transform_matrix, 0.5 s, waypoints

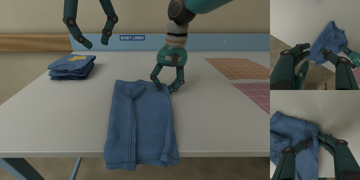R 562 -106 817, -1 5 -100, -9 -99 -5, 15, tips 0 -16 144, 12 15 146, -12 16 146. L 506 95 992, 0 0 -100, 57 -82 0, 26, tips 0 22 146, 12 -21 147, -12 -21 146. Base. Head 0 34. Camera 197 0 1057, 83 0 -56, 0 -100 0
right matrix: 0.996 -0.086 -0.009 0.562 -0.086 -0.995 0.053 -0.106 -0.014 -0.052 -0.999 0.817; gripper: 0.015; thumb: 0.000 -0.016 0.144; index: 0.012 0.015 0.146; middle: -0.012 0.016 0.146
left matrix: 0.822 0.569 -0.003 0.506 0.569 -0.822 0.001 0.095 -0.002 -0.002 -1.000 0.992; gripper: 0.026; thumb: 0.000 0.022 0.146; index: 0.012 -0.021 0.147; middle: -0.012 -0.021 0.146
base: 0.000 0.000 0.000
head: 0.001 0.599

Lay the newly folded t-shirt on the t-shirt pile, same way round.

right matrix: 0.996 -0.086 -0.009 0.562 -0.086 -0.995 0.052 -0.104 -0.013 -0.051 -0.999 0.816; gripper: 0.018; thumb: 0.000 -0.018 0.145; index: 0.012 0.016 0.146; middle: -0.012 0.016 0.145
left thumb: 0.000 0.022 0.145; index: 0.012 -0.021 0.146
head: 0.001 0.597
